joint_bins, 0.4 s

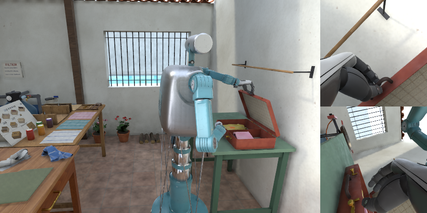R joints 2 25 -54 109 -139 10 120, 315 60 120, 60 45 -66, -1 83 56, 26, tips 15 27 124, 21 67 125, 4 67 125. L joints 94 50 -97 120 14 -69 90, 579 192 386, 57 0 -82, -82 0 -57, 0, tips 15 -39 124, 21 -52 124, 4 -51 125. Torso joints 401. Base. Camera -255 -1202 682, 8 96 -27, 100 -8 0

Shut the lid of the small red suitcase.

128 128 129 129 128 129 128 68 128 128 128 128 128 128 128 128 128 118 138 120 158 101 108 143 1 128 128 128 128 128 128 128 128 128 127 128 128 128
